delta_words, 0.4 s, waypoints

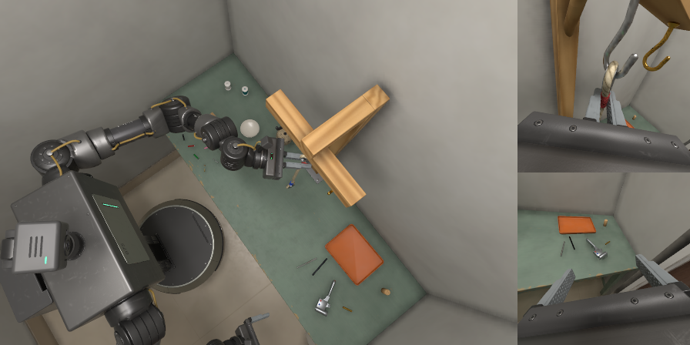R 47 1179 -323, 85 50 17, 41 -41 -81, 110. L 134 881 208, 98 16 -8, -8 -1 -100, 12. Base. Camera 1410, 0 98 20, 100 0 0

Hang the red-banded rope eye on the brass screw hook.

R right 0 L left 40 up 38 near 32 tipnear 12 cw 1 tipleft 21 close 12 B500500500
